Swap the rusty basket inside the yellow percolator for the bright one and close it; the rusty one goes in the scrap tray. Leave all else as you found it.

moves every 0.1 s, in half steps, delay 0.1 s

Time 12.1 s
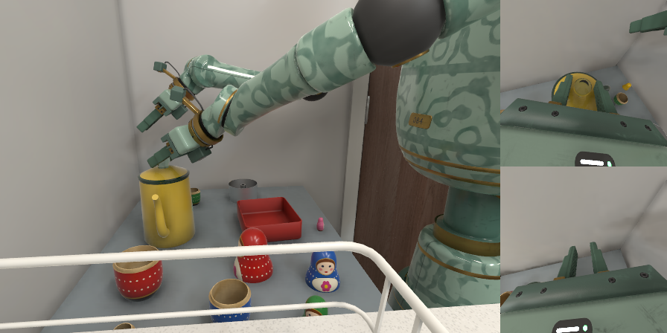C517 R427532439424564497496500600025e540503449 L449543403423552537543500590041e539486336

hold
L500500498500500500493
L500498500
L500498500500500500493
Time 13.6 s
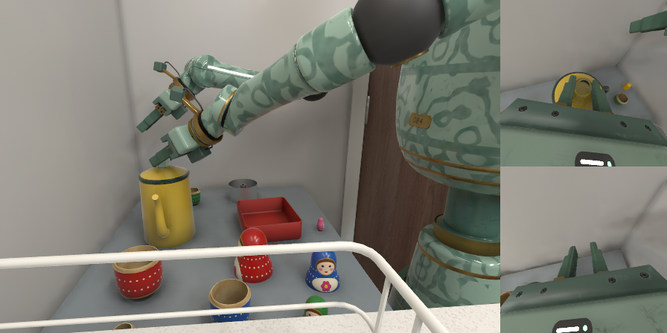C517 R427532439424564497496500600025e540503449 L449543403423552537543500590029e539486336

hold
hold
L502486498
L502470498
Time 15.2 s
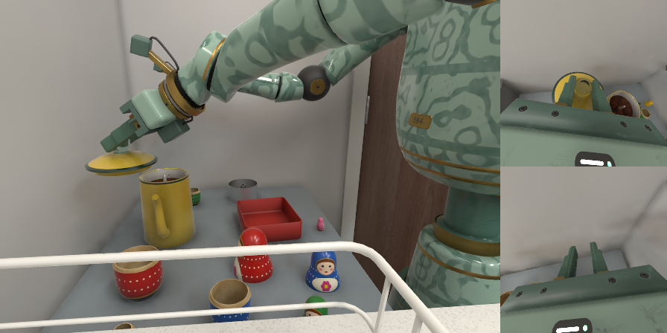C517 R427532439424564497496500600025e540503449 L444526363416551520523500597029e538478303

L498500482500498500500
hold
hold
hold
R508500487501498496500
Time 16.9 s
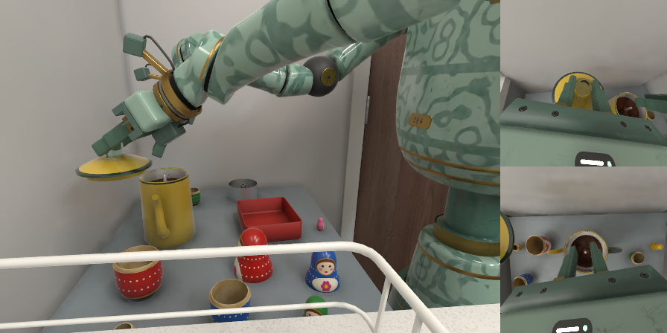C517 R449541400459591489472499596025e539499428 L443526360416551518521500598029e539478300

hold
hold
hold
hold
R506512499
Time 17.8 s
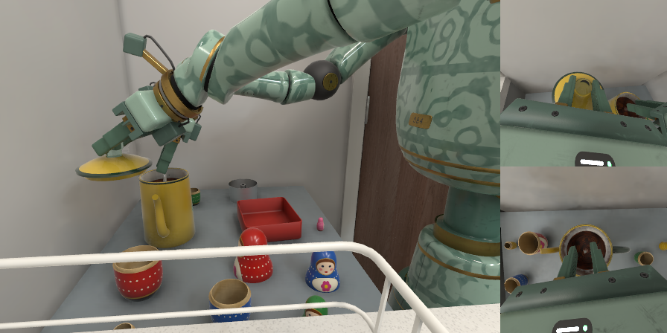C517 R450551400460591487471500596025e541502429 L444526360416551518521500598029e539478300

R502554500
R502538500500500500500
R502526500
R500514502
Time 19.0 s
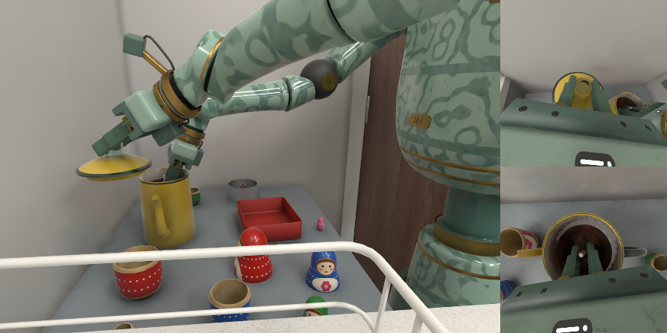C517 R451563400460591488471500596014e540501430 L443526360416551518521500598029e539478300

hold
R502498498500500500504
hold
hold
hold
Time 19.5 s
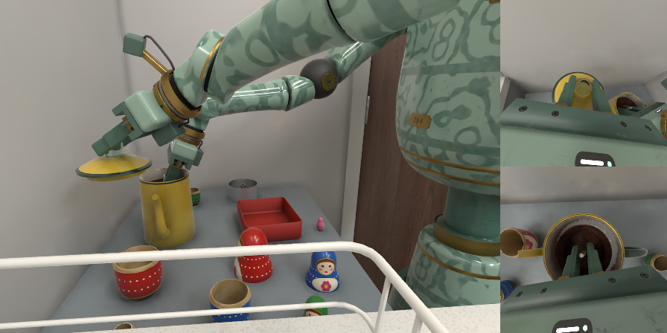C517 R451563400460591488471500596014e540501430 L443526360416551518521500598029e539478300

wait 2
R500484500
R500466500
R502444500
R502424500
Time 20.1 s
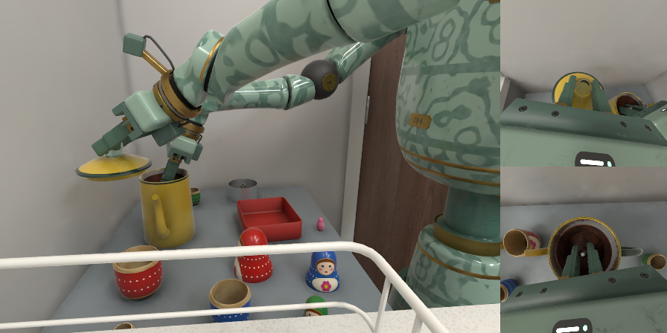C517 R450559400460591488471500596015e540501430 L443526360416551518521500598029e539478300

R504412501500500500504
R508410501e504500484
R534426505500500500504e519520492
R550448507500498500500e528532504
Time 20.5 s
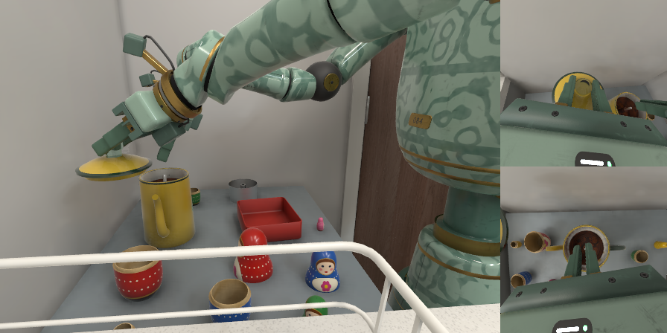C517 R452541400459590487471501596009e541502429 L443526360416551518521500598029e539478300

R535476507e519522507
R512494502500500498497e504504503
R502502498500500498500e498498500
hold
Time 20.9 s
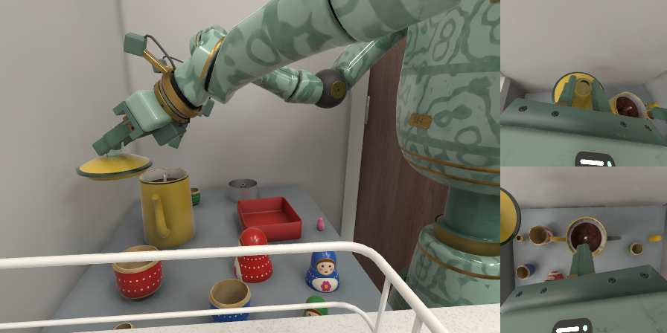C517 R457536401459590487471501596000e545507430 L444526360416551518521500598029e539478300

hold
R502498500500500500526
hold
hold
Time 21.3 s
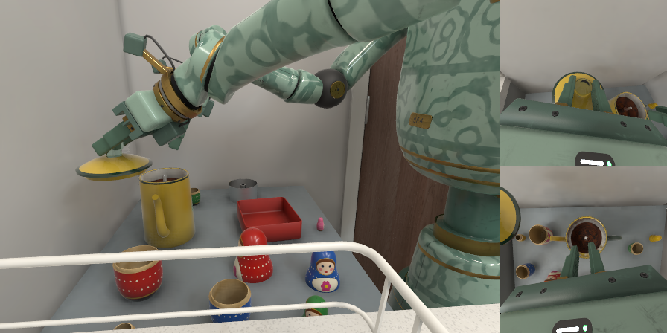C517 R457536401460591487470500596026e545506430 L444526360416551518521500598029e539478300

hold
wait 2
R490498499
R478502495
R469518494500502500500
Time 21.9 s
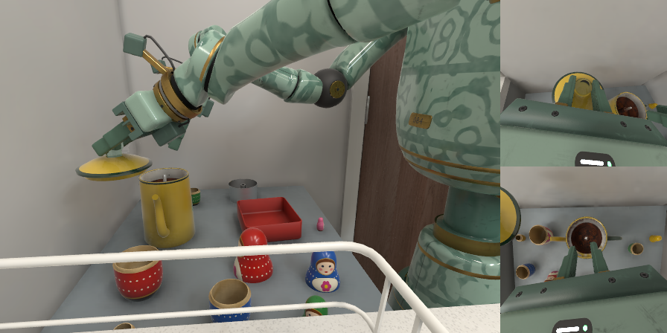C517 R457536401460591487470500596026e545506430 L444526360416551518521500598029e539478300

R469536494
R478554497
R492568501
R500574502
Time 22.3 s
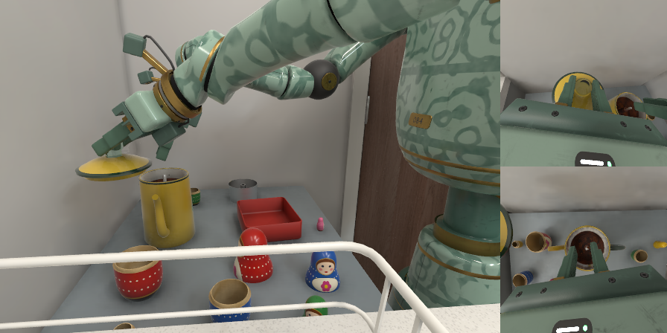C517 R450545400460591488471500596026e540501431 L443526360416551518521500598029e539478300

R502572502
R502558500
R502542500
R502528500
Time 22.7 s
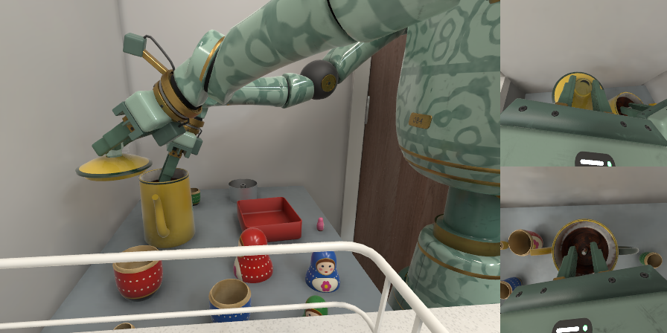C517 R450559400460591487471500596026e540501431 L443526360416551518521500598029e539478300

R502520500
R500510500
hold
hold
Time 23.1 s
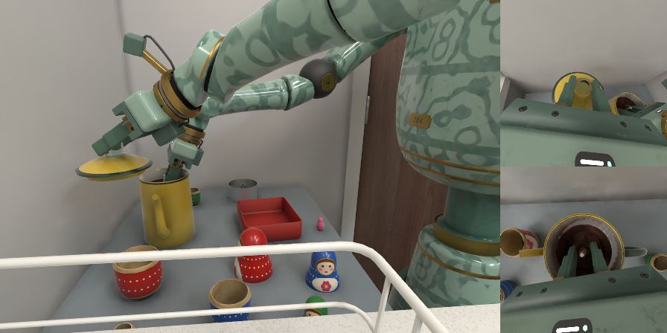C517 R450563400460591487471500596026e540500431 L443526360416551518521500598029e539478300

R502498500500502500493
hold
R502500500500500500493
hold
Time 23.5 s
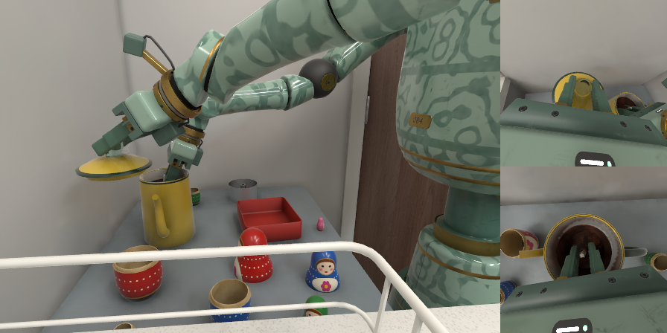C517 R451563400460591488472500596015e540501431 L443526360416551518521500598029e539478300

R502500500500500500494
hold
hold
hold
R502486500
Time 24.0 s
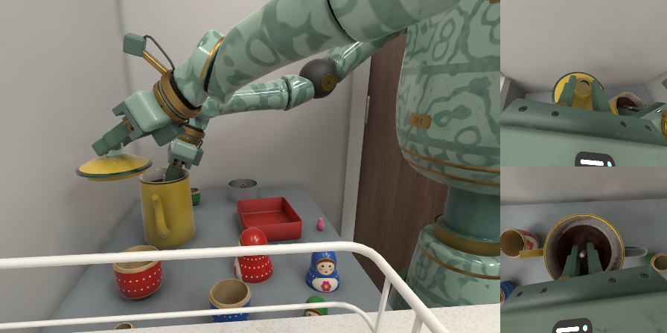C517 R451563400460591488472500596014e540501431 L443526360416551518521500598029e539478300

R502468500
R500442500
R500424500
R502412500
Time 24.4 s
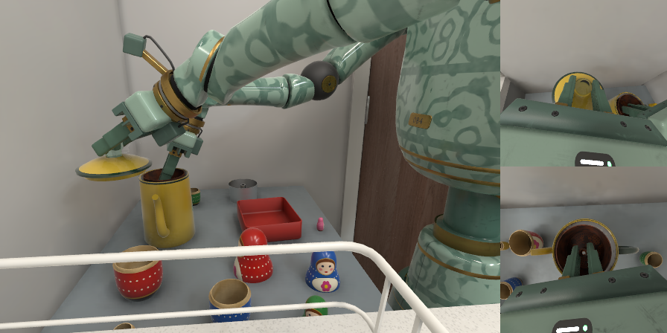C517 R451555400459591488472500596014e540502432 L443526360416551518521500598029e539478300

R508408499e504500488
R534422505502498500500e522520487
R563444509502496500500e544544490
R589474516500496500500e566562493
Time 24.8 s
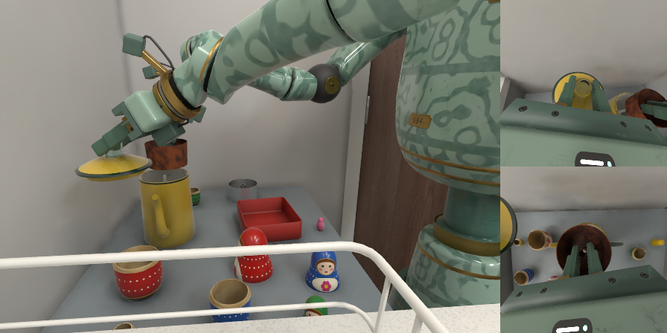C517 R457536401459590488470500596014e545506430 L443526360416551519521500598029e539478300

R605498518500494500500e581566495
R611512517500494498500
R609516517500494498500
R607524518
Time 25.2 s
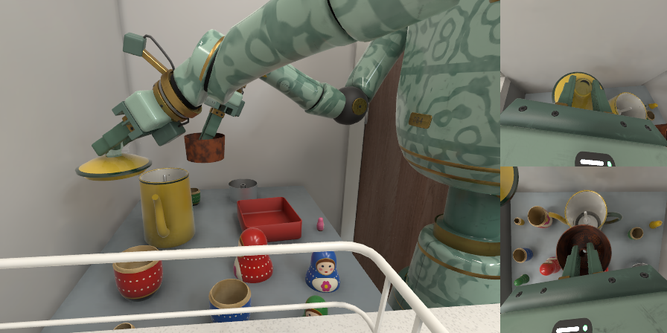C517 R479537405459590486467500594014e563519430 L443526360416551518521500598029e539478300

R605534518502496498500e591546532
R603546516e591540546
R595556515500498498500e592532549
R577566512e582522547
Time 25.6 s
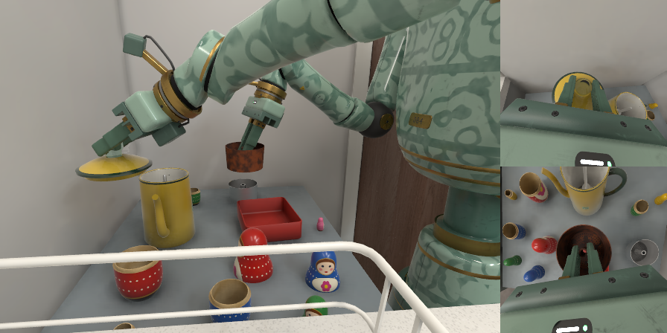C517 R497544408459590486465499594014e578526435 L443526360416551518521500598029e539478300

R557576508e566514549
R532584504e544506546
R514588502e525502542
R504588501e512500534
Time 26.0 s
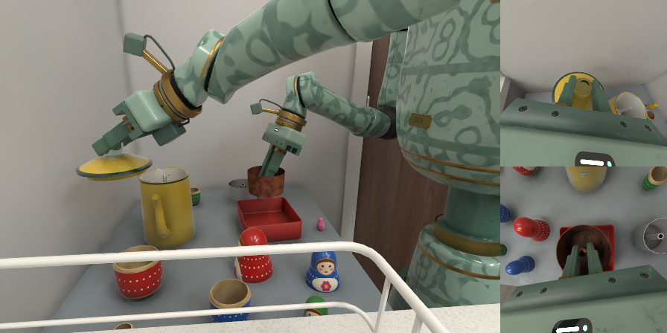C517 R507561410460591486465499594014e592530445 L444526360416551518521500598029e539478300

R502584500e507500525
R502570500e504500517
R502554500
R500538500
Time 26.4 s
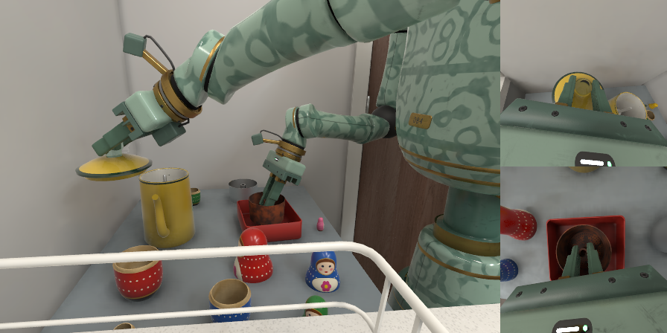C517 R508577410460591486465499594014e593530451 L444526360416551518521500598029e539478300

R500524500
R502512500
hold
hold
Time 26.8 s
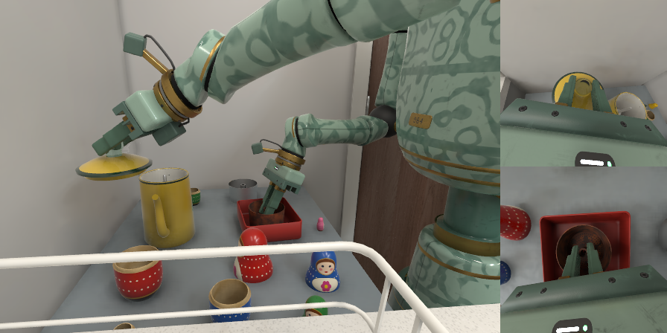C517 R507581410460590485465500594014e593529452 L443526360416551518521500598029e539478300

R500498500500500500500
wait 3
R502500500500500500512
hold
hold
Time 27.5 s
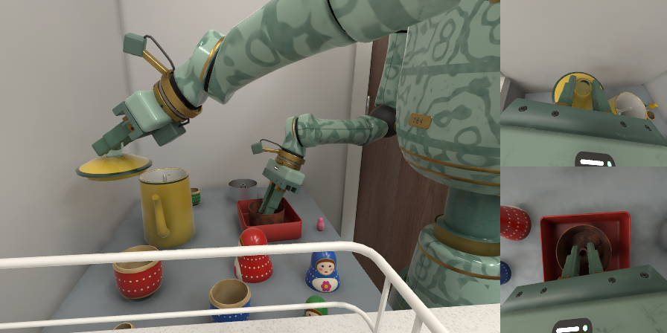C517 R507581410460590485465500594026e593530452 L443526360416551518521500598029e539478300

R500490500
R502478500
R502452498
R502426500
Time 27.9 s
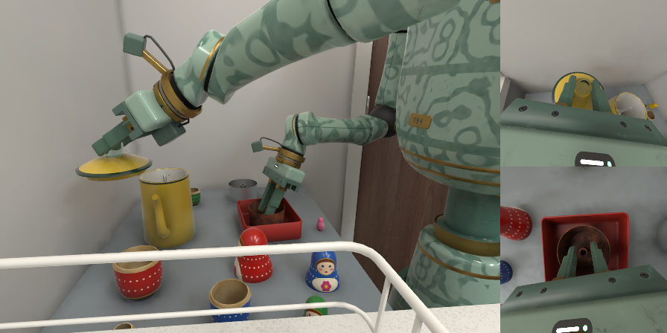C517 R507579410460590485465500594026e593530452 L443526360416551518521500598029e539478300

R496408516500504500500e497500477
R487406537502510500500e491500475
R477430566500518500500e485500488
R468464591500526498500
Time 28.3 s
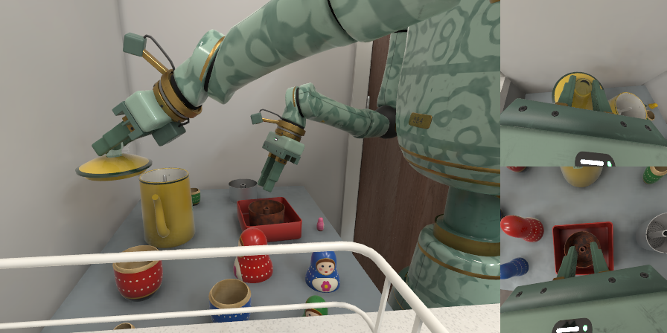C517 R506559414459590487469499595026e592530448 L444526360416551518521500598029e539478300

R461488608500532498500
R461496612500532500500
R463500612500532500500e480494528
R463504610502532500500e479492523
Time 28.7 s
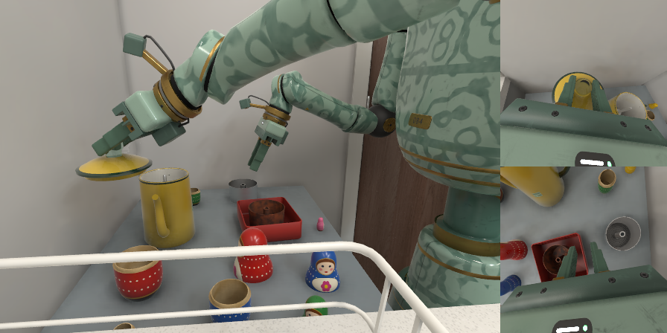C517 R498557437458591496491500600026e587529454 L443526360416551518521500598029e539478300

R470524591502526500500e484492526
R477552566500518500500e494494527
R487558535500510500500
R496544512
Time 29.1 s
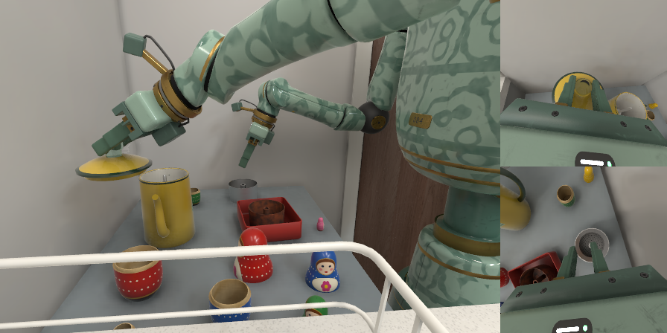C517 R492563453459591503507500600026e585528458 L443526360416551518521500598029e539478300

R502526500
hold
hold
hold
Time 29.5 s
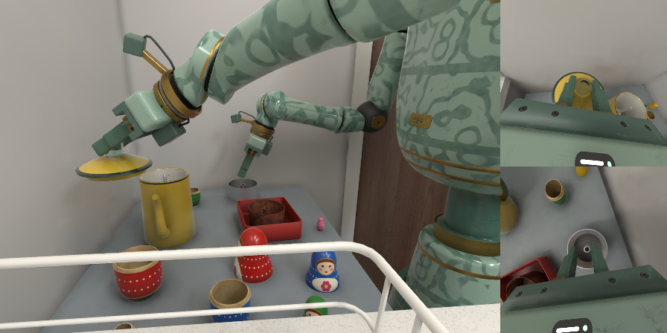C517 R492569454459591504508500600026e586527460 L444526360416551518521500598029e539478300

hold
R500508502
R501522504500500502500
R501536504
R502544502
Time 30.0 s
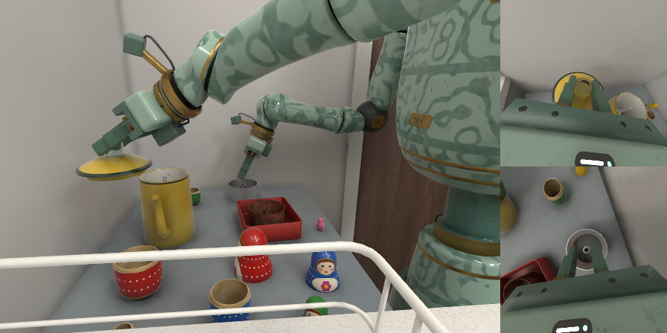C517 R492572455458591504508500600026e586527461 L443526360416551518521500598029e539478300

R502540502
R502532500
R502524500
R500518500e501502492
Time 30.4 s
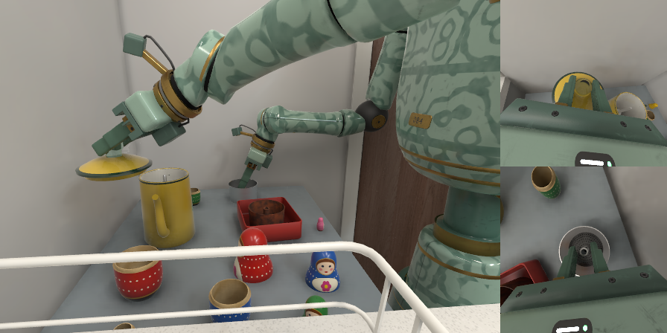C517 R492580455458591504508500600026e586527462 L443526360416551518521500598029e539478300

R500510500e501502492
hold
hold
R502500500500502500493
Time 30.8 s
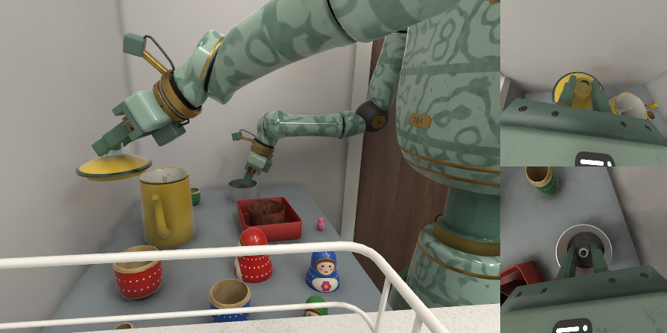C517 R492582455458591504508500600026e586527461 L443526360416551518521500598029e539478300

hold
R502498500500500500493
R500498500
R500498500500500500494
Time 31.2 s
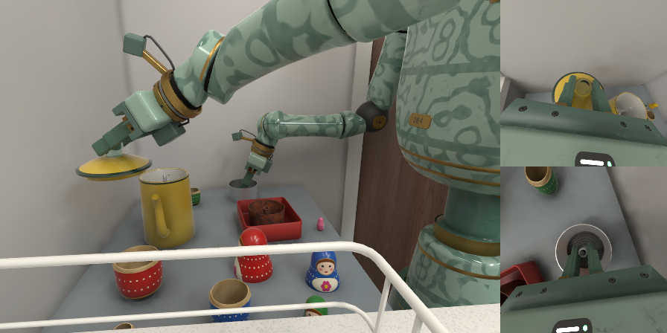C517 R492582455458591504509500600015e587527461 L443526360416551518521500598029e539478300

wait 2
R502498500500500502504
hold
R500500500
hold
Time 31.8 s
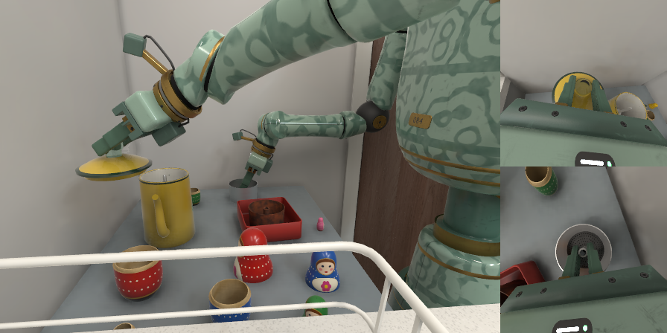C517 R492582455457590504509500600014e587527461 L443526360416551518521500598029e539478300

hold
hold
R502484500
R502464500
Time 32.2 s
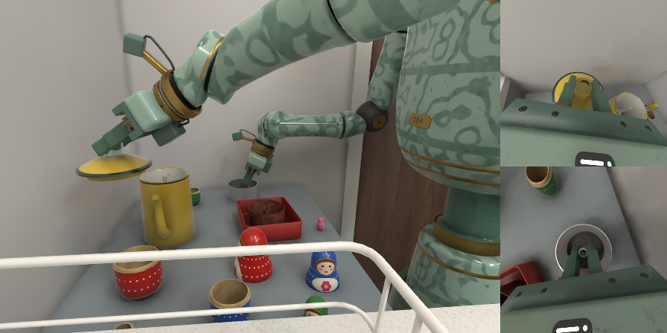C517 R492582455457590504509500600014e587527461 L443526360416551518521500598029e539478300

R502436500
R500416498e493502491
R498398498e484502482
R495390491e471500474
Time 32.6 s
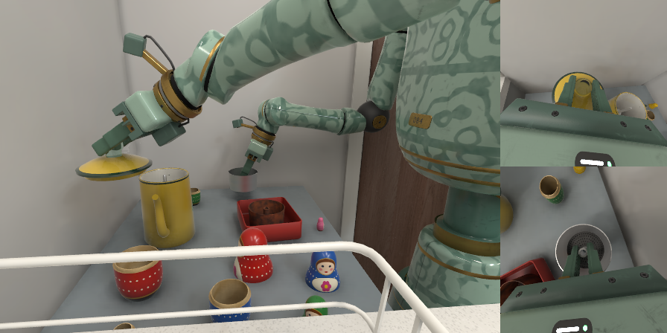C517 R492570455457590504509500600014e587527461 L443526360416551518521500598029e539478300

R481394475e450494463
R466404455e432490449
R450424435e423482441
R442442422502498500500e423476441
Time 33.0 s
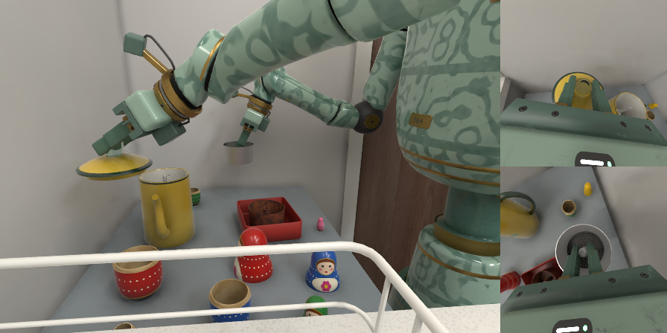C517 R487547449457590504509500600014e574526450 L444526360416551518521500598029e539478300

R437456415502494500500e424470447
R435468411500488500500e429466456
R433482410500482500500
R432494408500476500500
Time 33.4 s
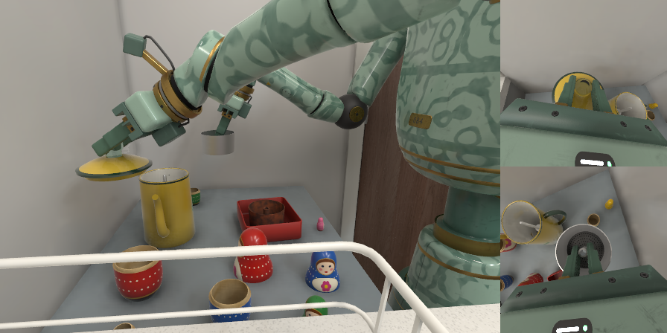C517 R473539430458591502503499600014e559519441 L443526360416551518521500598029e539478300

R432504406498472500500
R432506406498470502500
R437508413498472502500
R446508424500476502500
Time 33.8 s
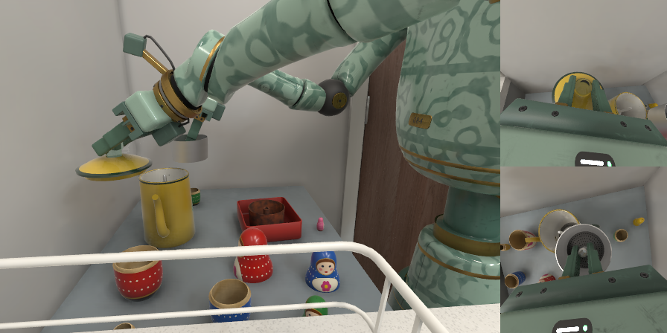C517 R459540411459591494483499599014e545508437 L443526360416551518521500598029e539478300

R461506444500482502500
R477502465498488502500
R488500484498492500500
R497500496
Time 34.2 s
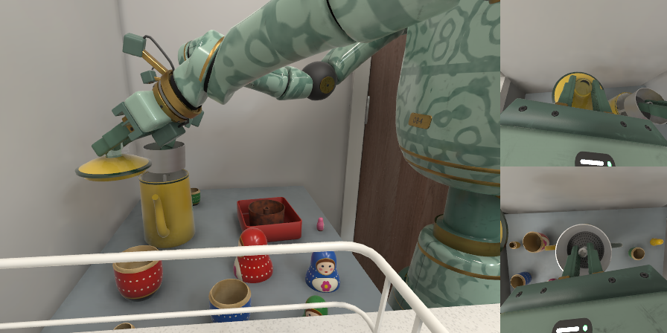C517 R451541400460591489472500596014e539501433 L443526360416551518521500598029e539478300

hold
hold
R502508500
R502518502
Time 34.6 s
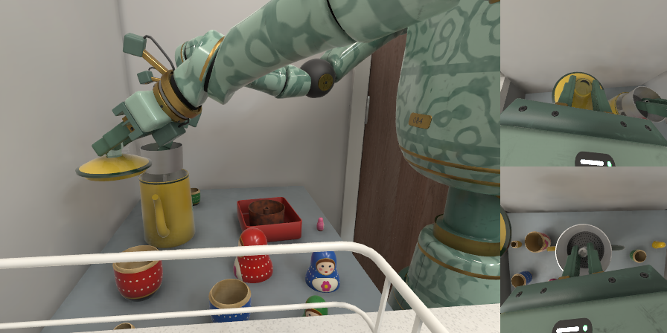C517 R451542400460591488471500596014e539500433 L443526360416551518521500598029e539478300

R502526502
R500530502
R500540500
R500546500
